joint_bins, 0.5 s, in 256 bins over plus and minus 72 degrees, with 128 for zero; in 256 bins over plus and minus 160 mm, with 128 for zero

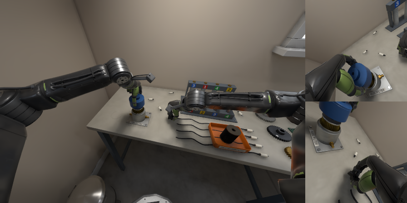R joints 101 52 -108 119 59 -58 63, 483 -161 893, -1 0 -100, 96 26 -1, 14, tips 14 30 124, 24 58 125, 7 60 125, -10 43 56, -22 42 51. L joints 96 26 -82 99 65 -81 61, 531 29 1002, -1 0 -100, -97 23 1, 72, tips 15 -5 125, 24 -91 126, 6 -92 125, -10 -42 56, -22 -42 51. Torso joints 358. Base. Head -6 40. Camera 108 -10 1336, 76 -8 -65, -10 -99 0

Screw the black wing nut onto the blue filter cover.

130 128 125 128 128 129 129 1 128 128 128 128 128 128 128 128 128 128 128 128 128 128 128 126 127 128 128 126 128 129 152 128 128 128 128 128 128 128 128 128 128 128 128 128 128 128 129 128 128 128 128 128
